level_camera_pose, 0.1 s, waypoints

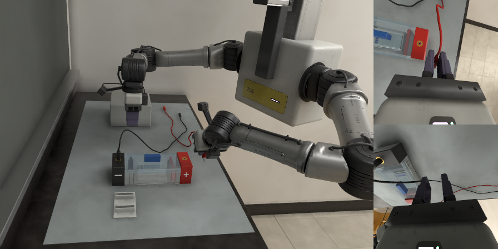R -144 432 994, 0 100 -1, -19 1 98, 26. L 95 445 854, -16 70 70, 97 -1 23, 11. Base. Camera 573, 4 40 92, 100 -10 0
R464608498500600499481501598026 L524611463484570570597499523011 B500500500

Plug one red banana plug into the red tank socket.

R464608498500600500480500598026 L521608471480521596598500520000
